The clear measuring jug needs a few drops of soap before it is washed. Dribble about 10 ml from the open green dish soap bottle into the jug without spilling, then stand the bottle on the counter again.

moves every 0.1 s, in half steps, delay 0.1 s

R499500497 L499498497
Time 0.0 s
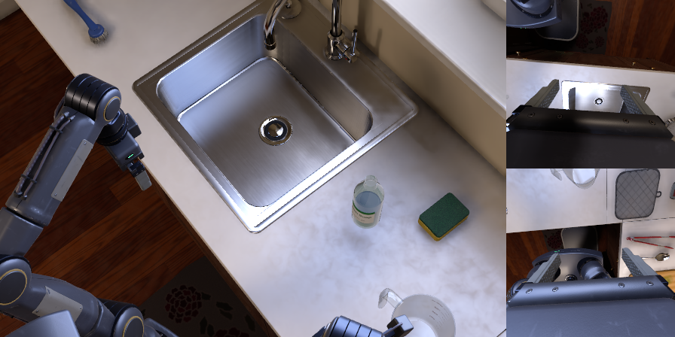C563 R513795301500600500560500420110e483761234 L417802403500600500440500580110e379759337

L507500498496496500500
L519502501492492499500
R500498500 L537508505484486498500
L551514506475480497500
L569520509467474498500
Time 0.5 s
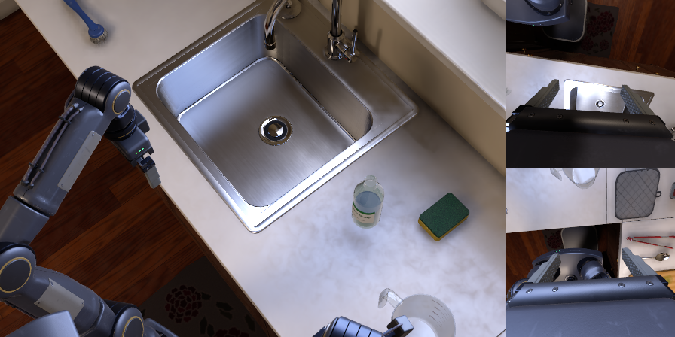C563 R514795301500600500560500420110e483761234 L422802403501600492434507575110e380759342

L585526512458466497500
L594534516456464497500
L598540517455462496500
L601544516455462496500
L600546518455462496500
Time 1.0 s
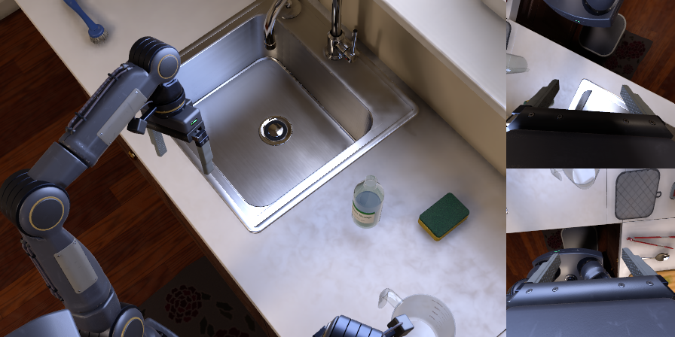C563 R514795302500600500560500420110e483761234 L445811407510590457416530545110e389765368

L596548518455462496500
L597552519455460496500
L596554518455460496500
L591554519457462495500
L590558521455462494500
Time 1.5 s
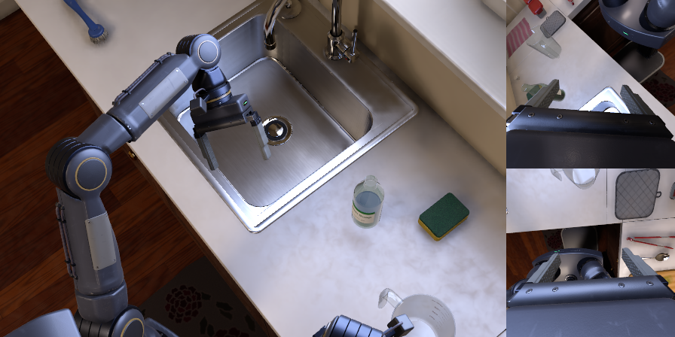C563 R514795302500600500560500420110e483761234 L471824412530567432409541500110e402778390

L587558519455462496500
L583558518455460496500
L580556515456460497500
L574556512456460497500
L571556511456460497500
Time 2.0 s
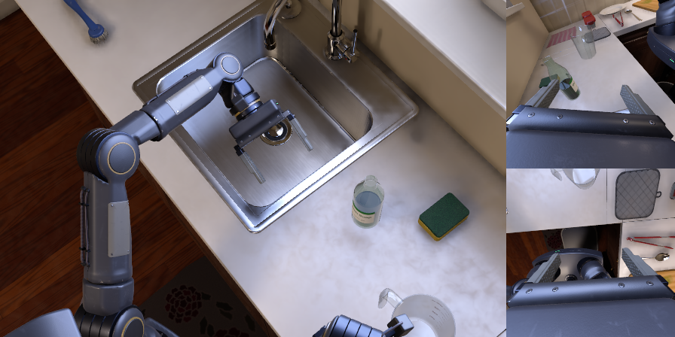C563 R514795302500600500560500420110e483761234 L492839416555536425417533455110e409793403

L564556511455460496500e496558533
L557552506455462496500
L546546502461464496500
L537538499465468498500
L525526496475476499500
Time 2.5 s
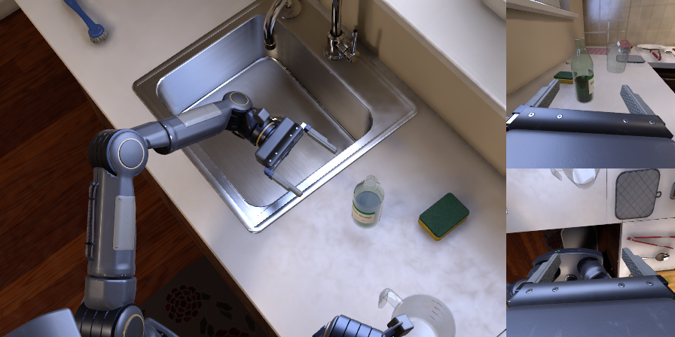C563 R514795302500600500560500420110e483761234 L508853418578508438438510422110e410807411

L516520497479482499500
L510510497488488498500
hold
hold
hold
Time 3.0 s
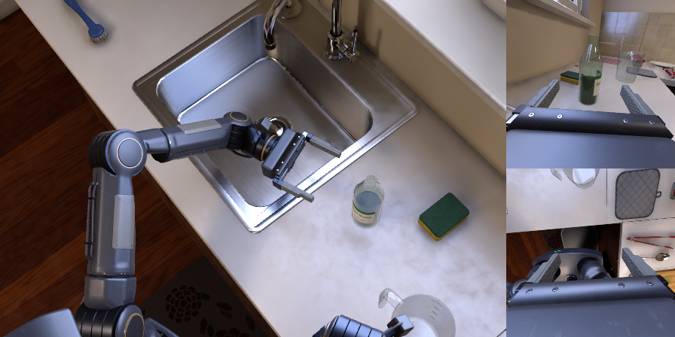C563 R514795302500600500560500420110e483761234 L511856417585500448448500415110e408811413

hold
hold
L498496495
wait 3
L515494488500500500493
L534492478
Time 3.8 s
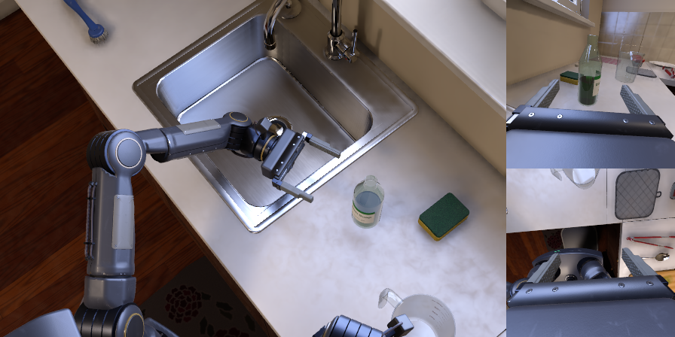C563 R514795302500600500560500420110e483761234 L511856417585500447447500415110e408811413

L557490466
L571492458
L579494453500500500493
L577498454
L570498455502500501493
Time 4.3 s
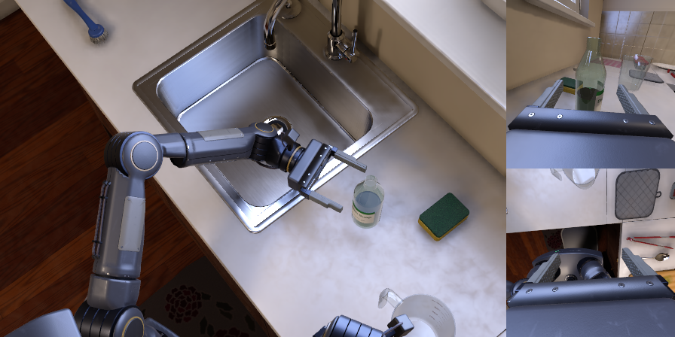C563 R514795302500600500560500420110e483761234 L527855408585500447447500415096e416811412

L556498463
L540498472500500500493
L530498481
L514498490500498500493
L504498495
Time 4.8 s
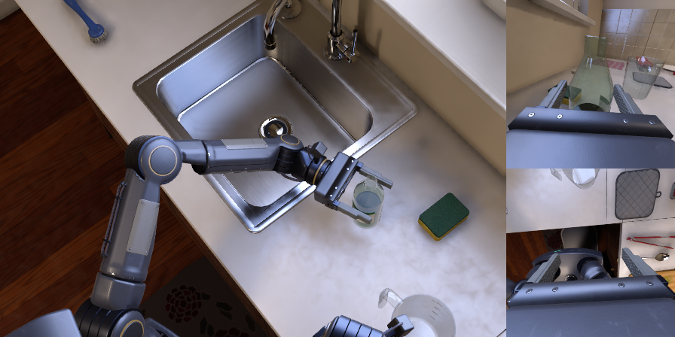C563 R514795302500600500560500420110e483761234 L539855400585500447447500415076e425814410

L498498499500500500496
L498498499500500500493
L498500499500500500493
L499498497500500500493
L498498499500500500493
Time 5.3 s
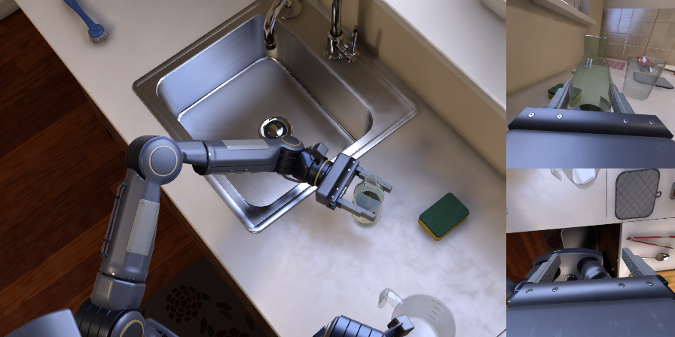C563 R514795301500600500560500420110e483761234 L539855400585500447447500415063e426814410

hold
L499498497500500500493
hold
L499498497500500500493
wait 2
L496484499
L493466495
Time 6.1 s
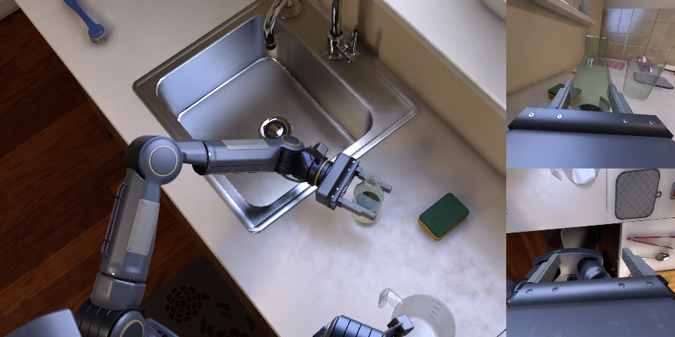C563 R514795302500600500560500420110e483761234 L539855400585500447447500415060e426813410

L492442486
L496428471503498499500
L505422446504490500500
L512424426510484502500
L516440423519482507500
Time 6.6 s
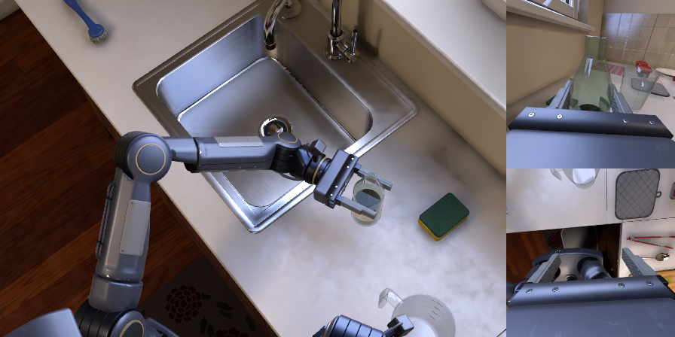C563 R514795302500600500560500420110e483761234 L539841395587500450450501413060e421803407

L516454427528482510500
L514470439534482511500
L514474444536484511500
L514478450536488511500
L513480454537490509500
